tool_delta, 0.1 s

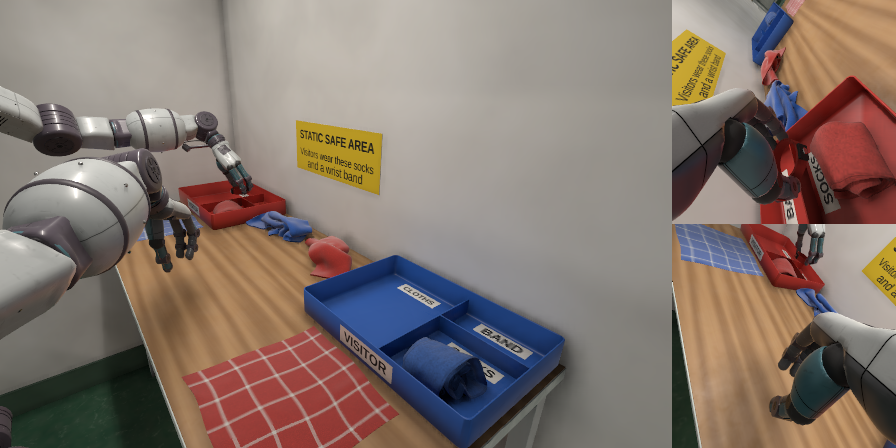R -367 376 756, 0 100 1, 17 -1 99, 42, tips 21 26 153, 30 89 155, 6 89 155. L -355 362 1316, 28 94 20, -66 4 75, 54, tips 21 -21 153, 30 -96 154, 6 -94 154. Base. Camera 477, 0 36 93, 100 -1 0

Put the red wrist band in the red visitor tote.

R499501500500500500501t500500500i500501500m500499500 L499500501500500500485t501492499i500507499m500502500 B524501500
